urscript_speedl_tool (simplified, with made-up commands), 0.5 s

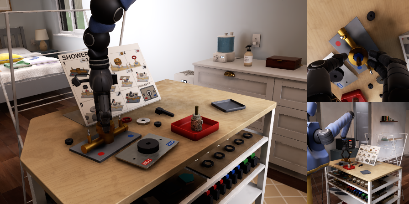R -168 337 785, -1 100 1, -24 -1 97, 58, tips 0 -41 177, 15 40 178, -15 40 178. Camera 420, -1 33 94, 100 4 0

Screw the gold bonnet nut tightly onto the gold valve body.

speedl(in_tool([-0.001, 0.001, 0.002, 0.00, 0.00, -0.05]), a=5)
rq_move(157)
set_thumb([0.000, 0.000, 0.000])
set_index([0.000, 0.000, 0.000])
set_middle([0.000, 0.000, 0.000])
